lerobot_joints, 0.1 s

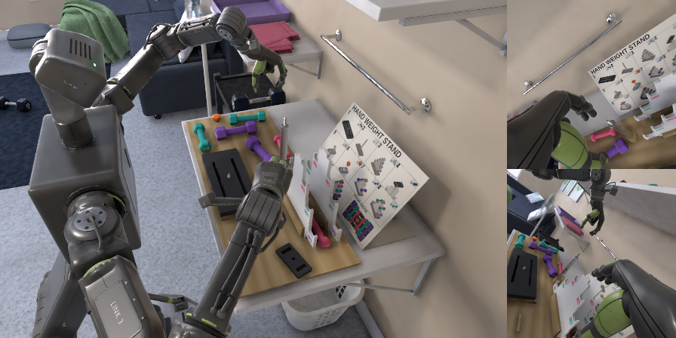R joints 88 78 -69 125 118 -43 -19, 402 -160 357, 23 41 -88, 42 78 47, 96, tips 15 -12 123, 21 106 124, 4 106 125, -13 107 122, -28 104 102. L joints 113 44 -81 97 77 -94 59, 529 208 408, 0 0 -100, -99 -15 0, 58, tips 15 -10 124, 24 -81 126, 6 -84 125, -10 -40 66, -22 -39 60. Torso joints 455. Base. Camera 196 -733 953, 22 72 -66, 96 -29 -1
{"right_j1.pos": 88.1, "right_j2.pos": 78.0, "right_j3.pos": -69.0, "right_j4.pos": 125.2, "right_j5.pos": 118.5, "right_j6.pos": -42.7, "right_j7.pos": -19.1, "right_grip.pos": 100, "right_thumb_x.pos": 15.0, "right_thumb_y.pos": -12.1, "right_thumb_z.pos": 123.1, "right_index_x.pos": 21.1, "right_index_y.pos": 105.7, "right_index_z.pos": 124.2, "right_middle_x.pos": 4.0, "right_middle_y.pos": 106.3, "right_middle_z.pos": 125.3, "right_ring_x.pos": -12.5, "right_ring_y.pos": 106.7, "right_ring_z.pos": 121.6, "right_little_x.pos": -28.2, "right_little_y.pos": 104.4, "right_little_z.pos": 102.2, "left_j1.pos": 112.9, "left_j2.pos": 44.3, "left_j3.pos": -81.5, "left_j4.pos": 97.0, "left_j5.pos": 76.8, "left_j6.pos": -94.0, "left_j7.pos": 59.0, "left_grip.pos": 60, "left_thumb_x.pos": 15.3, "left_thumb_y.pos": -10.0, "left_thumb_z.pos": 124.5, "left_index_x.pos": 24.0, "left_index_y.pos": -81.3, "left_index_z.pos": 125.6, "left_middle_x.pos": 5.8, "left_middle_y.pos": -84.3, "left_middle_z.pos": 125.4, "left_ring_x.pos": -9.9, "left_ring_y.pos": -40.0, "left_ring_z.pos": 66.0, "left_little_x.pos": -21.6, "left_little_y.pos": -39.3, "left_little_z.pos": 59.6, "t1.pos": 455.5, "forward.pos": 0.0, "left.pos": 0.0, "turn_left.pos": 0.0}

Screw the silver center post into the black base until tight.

{"right_j1.pos": 88.1, "right_j2.pos": 78.1, "right_j3.pos": -69.0, "right_j4.pos": 125.2, "right_j5.pos": 118.5, "right_j6.pos": -42.7, "right_j7.pos": -19.2, "right_grip.pos": 100, "right_thumb_x.pos": 14.9, "right_thumb_y.pos": -12.0, "right_thumb_z.pos": 123.1, "right_index_x.pos": 21.1, "right_index_y.pos": 105.6, "right_index_z.pos": 124.3, "right_middle_x.pos": 3.9, "right_middle_y.pos": 106.3, "right_middle_z.pos": 125.3, "right_ring_x.pos": -12.6, "right_ring_y.pos": 106.7, "right_ring_z.pos": 121.6, "right_little_x.pos": -28.2, "right_little_y.pos": 104.3, "right_little_z.pos": 102.2, "left_j1.pos": 109.9, "left_j2.pos": 43.1, "left_j3.pos": -83.6, "left_j4.pos": 95.7, "left_j5.pos": 72.6, "left_j6.pos": -93.2, "left_j7.pos": 63.9, "left_grip.pos": 51, "left_thumb_x.pos": 15.3, "left_thumb_y.pos": -19.3, "left_thumb_z.pos": 124.0, "left_index_x.pos": 23.5, "left_index_y.pos": -78.6, "left_index_z.pos": 125.1, "left_middle_x.pos": 5.8, "left_middle_y.pos": -77.6, "left_middle_z.pos": 124.9, "left_ring_x.pos": -10.2, "left_ring_y.pos": -39.7, "left_ring_z.pos": 66.0, "left_little_x.pos": -21.0, "left_little_y.pos": -39.3, "left_little_z.pos": 59.0, "t1.pos": 455.5, "forward.pos": 0.0, "left.pos": 0.0, "turn_left.pos": 0.0}
